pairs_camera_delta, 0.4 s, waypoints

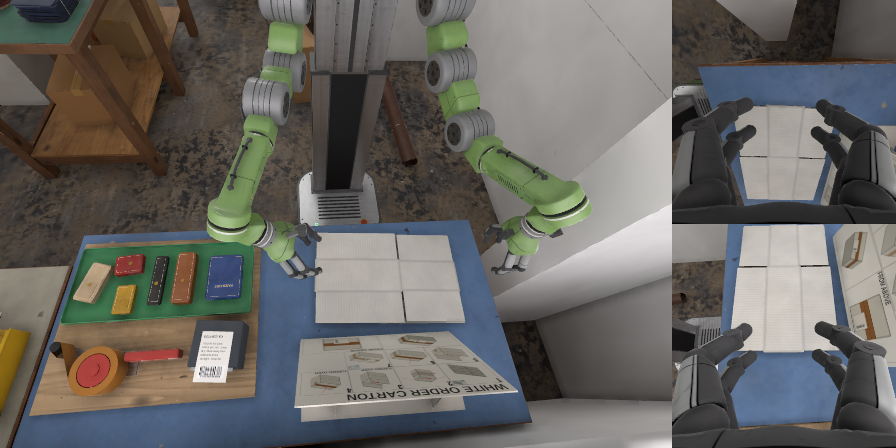R -62 81 795, 60 36 71, 3 88 -47, 69, tips 18 -43 147, 18 43 147, -18 42 147, -18 -42 147. L 435 81 835, -5 48 88, 4 88 -48, 69, tips 18 43 147, 18 -42 147, -18 -42 147, -18 42 147. Base. Camera 1713, 5 -47 -88

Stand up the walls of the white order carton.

R: position x=-6 y=+46 z=+83 rotation rx=-0.1 ry=-3.8 rz=+2.6 grip=+1 thumb thumb_x=+0 thumb_y=-1 thumb_z=+0 index index_x=+0 index_y=+0 index_z=+0 middle middle_x=+0 middle_y=+0 middle_z=+0 ring ring_x=+0 ring_y=+0 ring_z=+0 | L: position x=-11 y=+49 z=+78 rotation rx=-0.1 ry=-1.1 rz=+1.2 grip=+1 thumb thumb_x=+0 thumb_y=+0 thumb_z=-1 index index_x=+0 index_y=+0 index_z=+0 middle middle_x=+0 middle_y=+0 middle_z=+0 ring ring_x=+0 ring_y=+0 ring_z=+0 | base forward=+0 left=+0 turn_left=+0.0
